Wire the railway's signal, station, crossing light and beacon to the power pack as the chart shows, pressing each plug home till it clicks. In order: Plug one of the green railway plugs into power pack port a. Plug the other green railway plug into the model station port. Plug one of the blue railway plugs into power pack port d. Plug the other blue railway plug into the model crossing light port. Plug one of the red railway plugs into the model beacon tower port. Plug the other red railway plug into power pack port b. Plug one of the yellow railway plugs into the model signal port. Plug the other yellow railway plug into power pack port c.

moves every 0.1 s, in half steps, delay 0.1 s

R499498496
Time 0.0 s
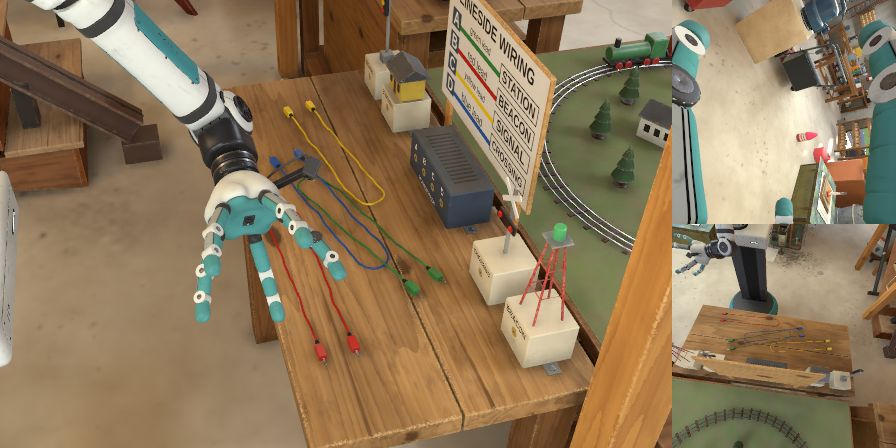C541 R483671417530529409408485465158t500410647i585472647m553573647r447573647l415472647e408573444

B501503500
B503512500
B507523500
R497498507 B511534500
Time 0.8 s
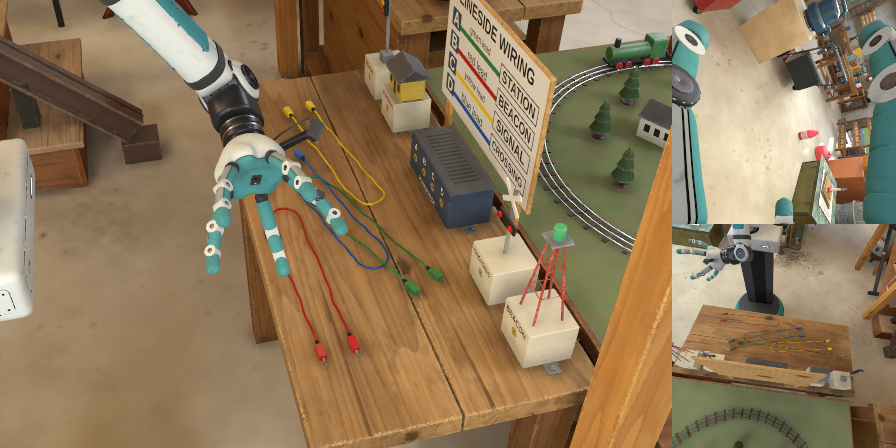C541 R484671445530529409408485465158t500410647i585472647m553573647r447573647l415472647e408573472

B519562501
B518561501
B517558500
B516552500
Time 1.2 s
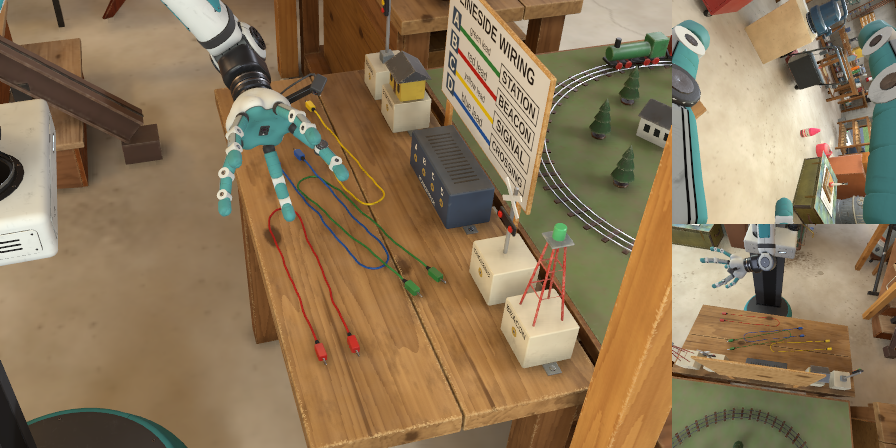C541 R484671474530529409408485464158t500410647i585472647m553573647r447573647l415472647e408573500

B514545501
B511537501
B508526500
B504515500
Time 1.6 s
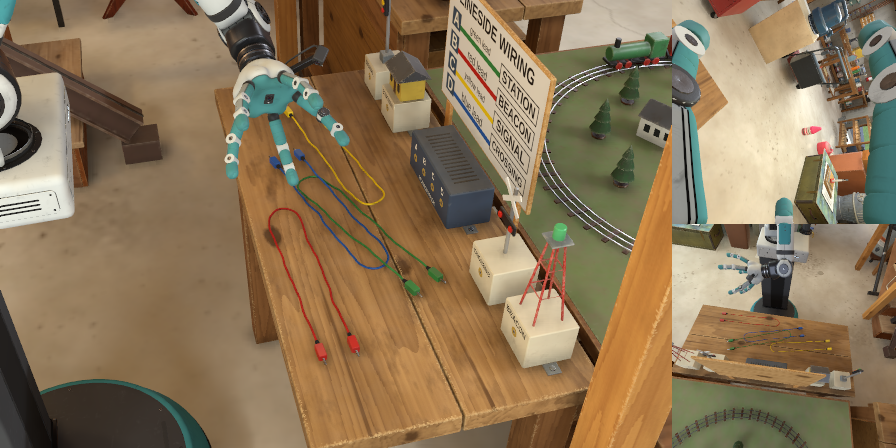C541 R484671491530529409408485464158t500410647i585472647m553573647r447573647l415472647e409573517

hold
hold
hold
hold
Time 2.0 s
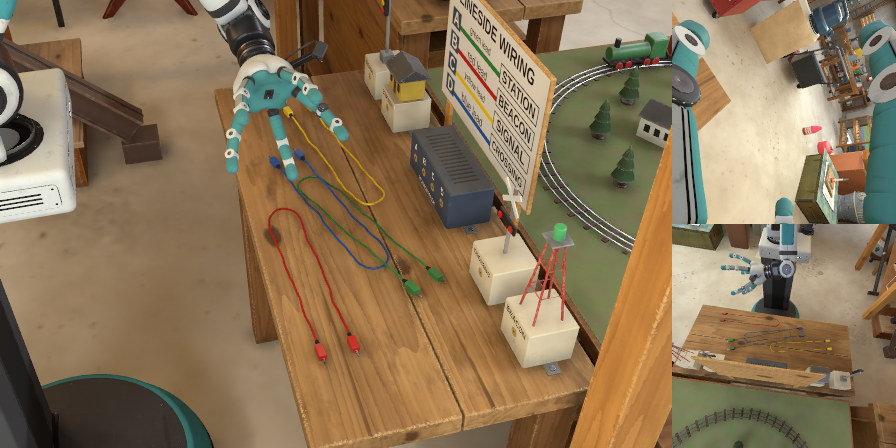C541 R484671491530529409408485464158t500410647i585472647m553573647r447573647l415472647e409573519

R499500502
hold
hold
hold
R508506498507506494500t500501500i499500500m499499500r501499500l501500500
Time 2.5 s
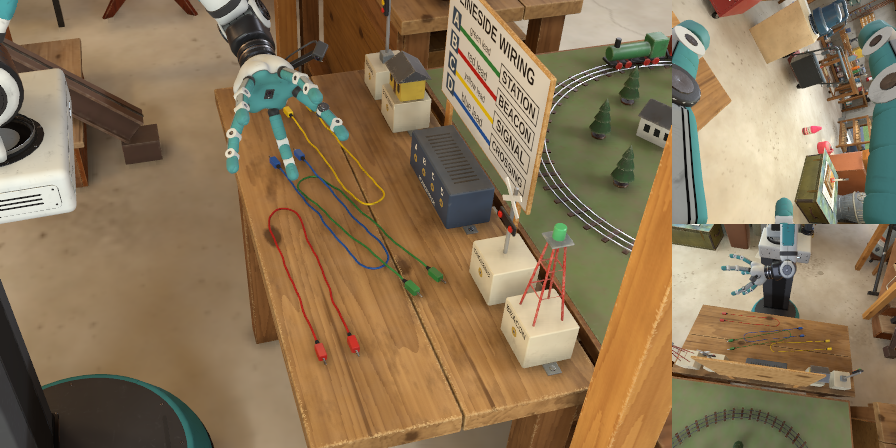C541 R484671492531529409408485464158t500410647i585472647m553573647r447573647l415472647e409573519

R520512499516514490500t500504500i496501500m497496500r503496500l504501500
R530520497525522484500t500508500i493503500m496494500r504494500l507502500
R534524498534526478500t500510500i491503500m495492500r505492500l509503500
R534524498537530475500t500510500i490503500m494492500r506492500l510504500
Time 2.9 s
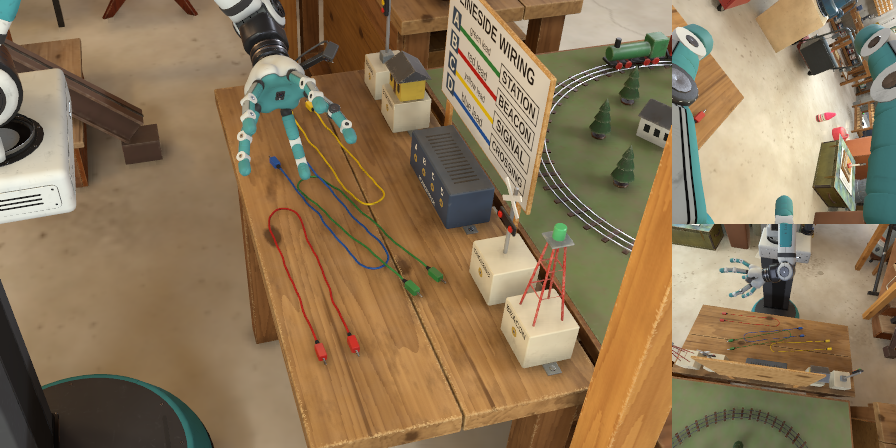C541 R488674492524537410404496473154t500414647i581473647m550569647r450569647l419473647e412575519

R534522498537532475500t500508500i490503500m494491500r506491500l510504500
R533522499539534473500t500506500i490503500m494492500r506492500l510503500
R530520497539534473500t500505500i490503500m494491500r506491500l510503500
R528518498537534473500t500506500i490503500m493491500r507491500l510503500
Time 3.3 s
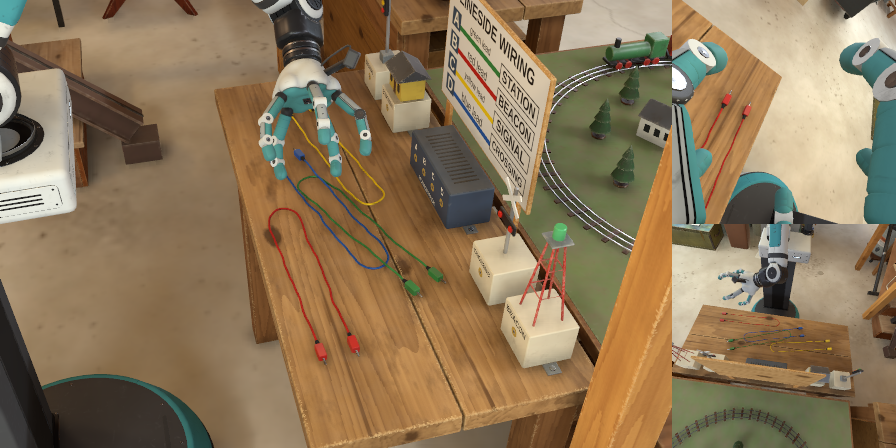C541 R497681493511561421403522503128t500427647i568478647m542557647r458557647l432478647e417576515

R528518498535536473500t500507500i490504500m493491500r507491500l510503500
R526518496535538475500t500508500i490504500m493491500r507491500l510503500
R524518497535538475500t500508500i489504500m494491500r507491500l511503500
R522516497535538475500t500508500i489503500m493491500r507491500l511504500
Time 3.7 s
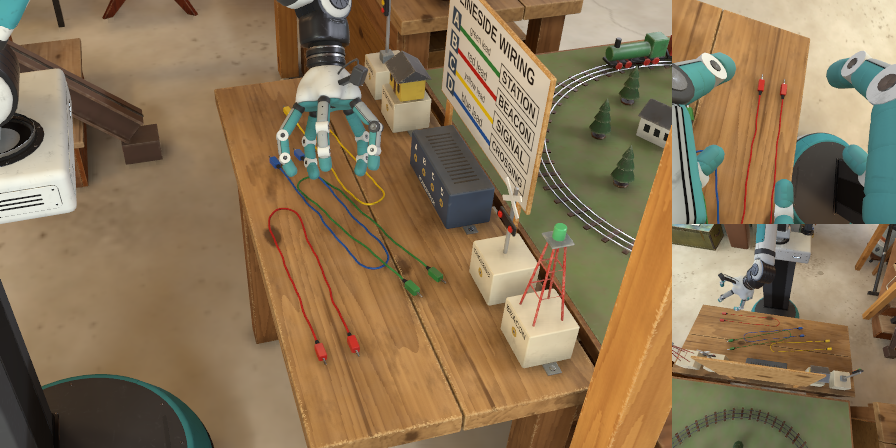C541 R503686493504578438414535538105t500435647i556482647m534547647r466547647l444482647e420577511

R522516497533540476500t500508500i489503500m493491500r507491500l511504500
R521516495533542476500t500508500i489503500m493490500r507491500l511504500
R519516495532542478500t500509500i489504500m493490500r507490500l511504500
R518514496532542478500t500510500i488504500m493490500r507490500l512504500
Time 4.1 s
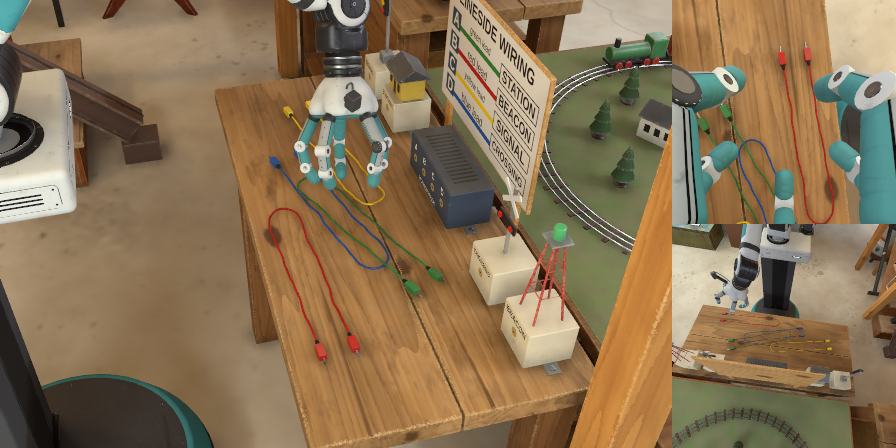C541 R507689494503590456434535567084t500444647i545485647m527538647r473538647l455485647e421578507

R518514498530544479500t500511500i488504500m493490500r507490500l512504500
R518514498530544481500t500511500i494502500m496495500r503495500l506502500
R518516498531544483500t500511499i494502499m496495499r503495499l506502499
R516516496529546483500t500511499
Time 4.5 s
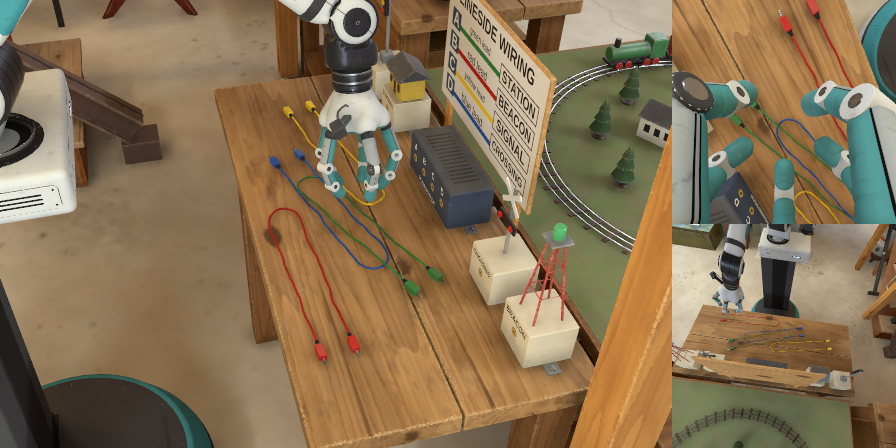C541 R512694494507597478470523593056t500458647i532490647m519527647r480527647l468490647e422578502

R516514496529548483500t500503499
R514514497529548485500t500507497i487504495m492489495r508489495l513504495
R514514497527548485500t500500501i499500500m500499500r501499500l501500500
R514514499526548488500t500503501m501501501
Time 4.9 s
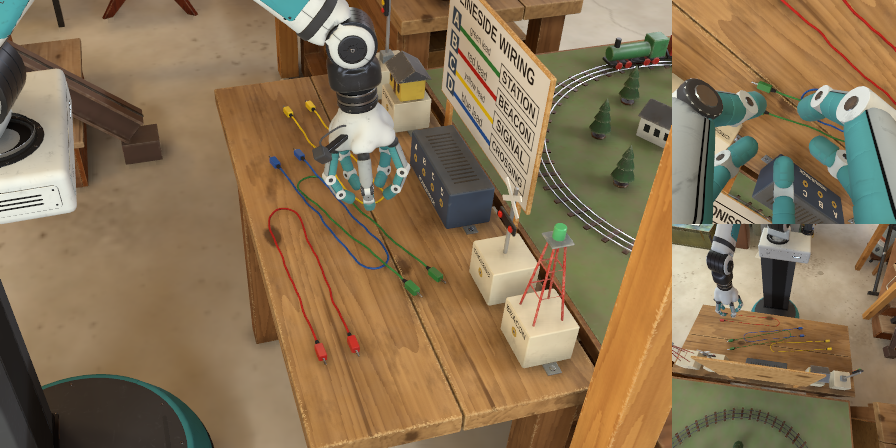C541 R516698494514599496508503600040t500467645i524492645m515520645r485521645l476492645e423579498

R514514499526548488500
R512514499526550488500t500503499i498501499m499499499r501499499l502501499
R512514497526550490500t500513494i482506491m489485491r511485491l518506491
R512514499526550490500t500501501i501500501m501501501r499501501l499500501
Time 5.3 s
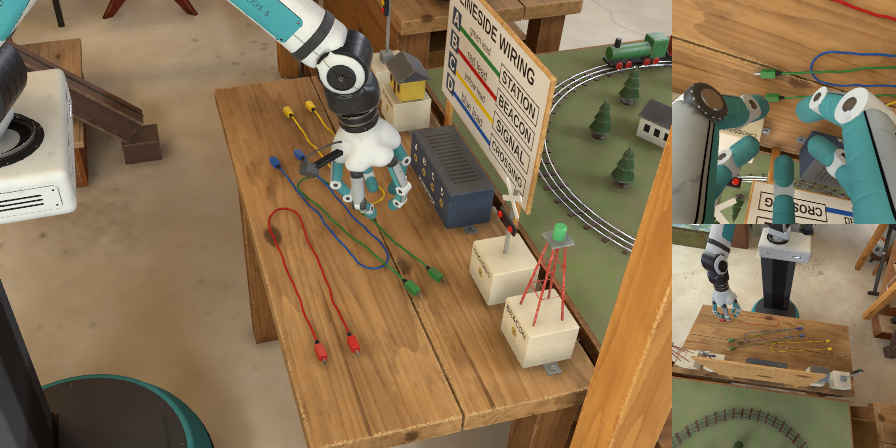C541 R520701495523597508544482588041t500469646i526491645m516522646r484522645l474492645e424579495

R512516499527550492500t500502500i498501500m499498500r501498500l502501500
R512514499525552492500t500495503i511497505m507509505r493509505l489496505
R510512500523548493500
R504506499514528497500r497505502
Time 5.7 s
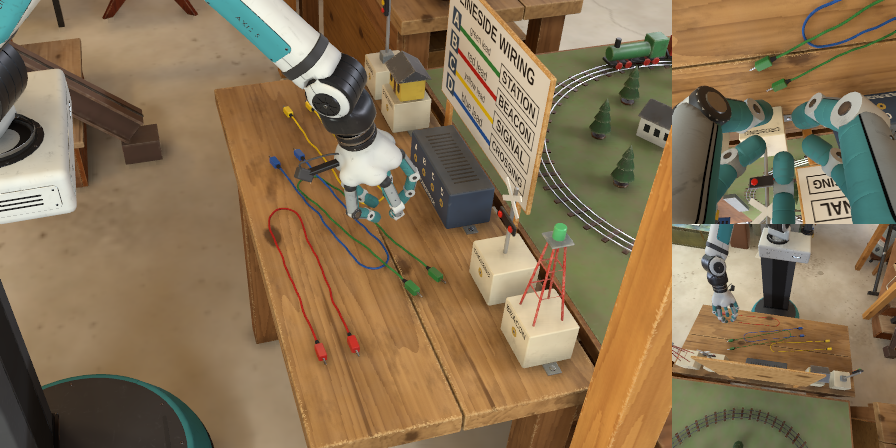C541 R523704495533593515569466564035t500472646i523493645m514519645r486519645l477493645e425580494

R500500498504510499500
Rl499500500
Rm500501500
hold
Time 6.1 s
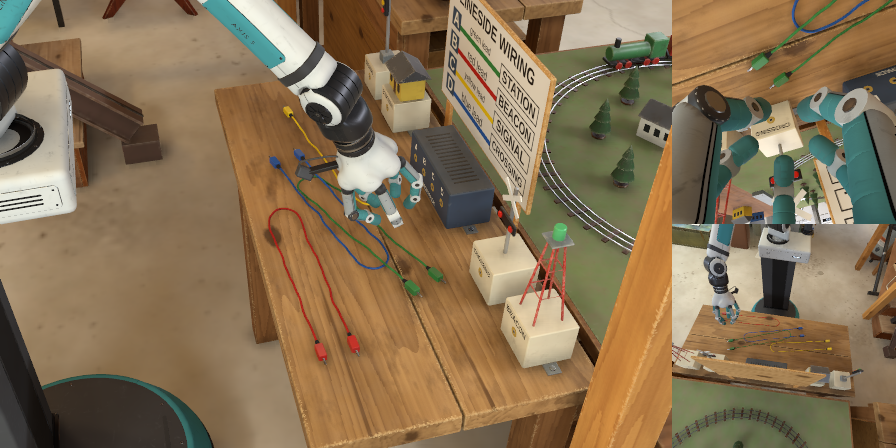C541 R524705495536592516576461552043t500470647i528491647m518524647r483524647l471491647e425580493

hold
hold
R498496499
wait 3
R502506501510522498500
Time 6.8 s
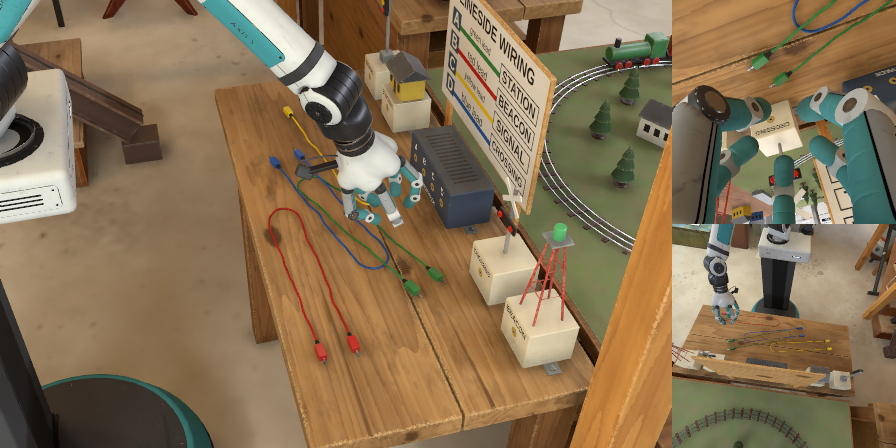C541 R524705495536592516576461552044t500470647i528491647m518524647r483524647l471491647e425580493

R508512500521544495500
R510514500523552495500
R510514500521554495500
R511514502521554495500
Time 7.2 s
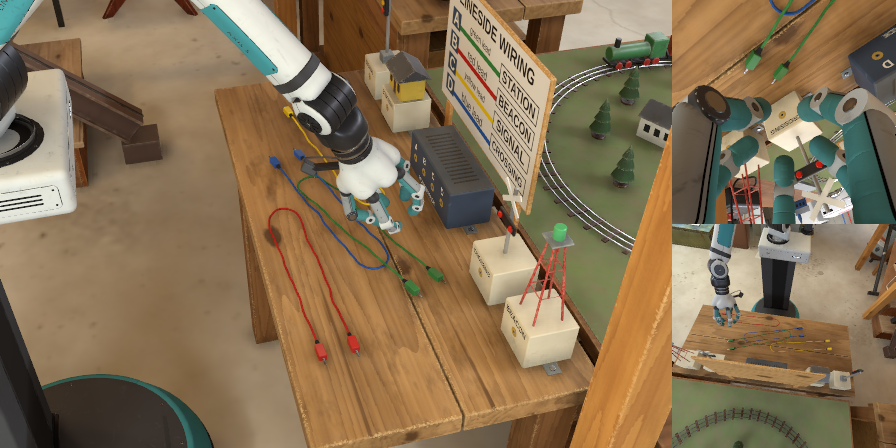C541 R527708495545588515587453514044t500470647i528491647m518524647r483524647l471491647e426581493

R511514502522552497500
R511514502522552497500
R511514502520554497500
R511512502520554497500
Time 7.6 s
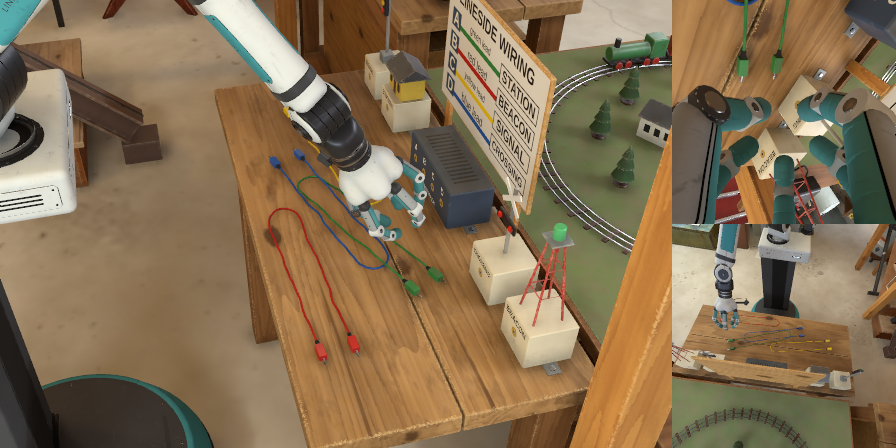C541 R530711495552585509583452471044t500470647i529491647m518524647r483524647l471491647e428583495

R509512502519554495500
R509514502519554495500
R511514502519554495500
R511514502521552493500
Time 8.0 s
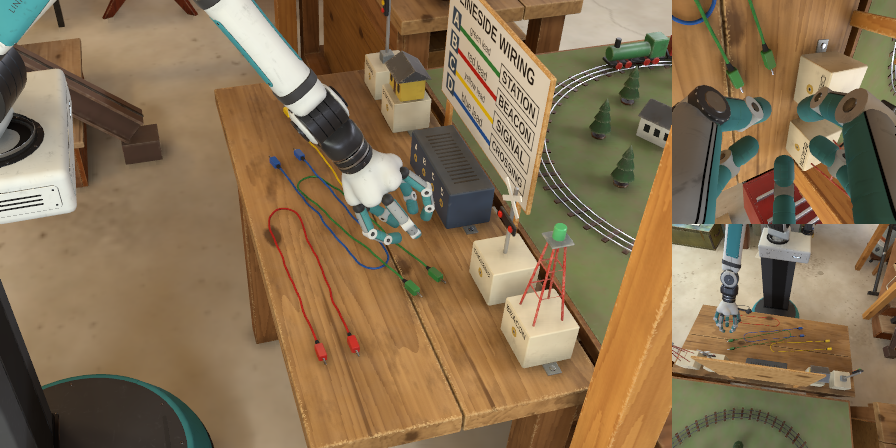C541 R532715495556583499561458433044t500470647i529491647m518524647r483524647l471491647e431585498

R509514502521552493500
R508512500520552489500
R509514502520552487500
R511514502522554489500
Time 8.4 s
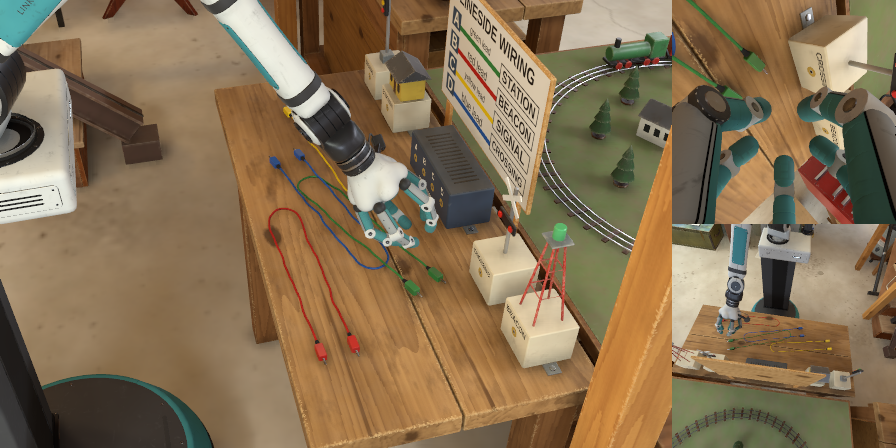C541 R534718495559580490532466411044t500470647i529491647m518524647r483524647l471491647e433587500

R511514502520554489500
R506514501518554490500
R507514503518554488500
R507514503518554488500
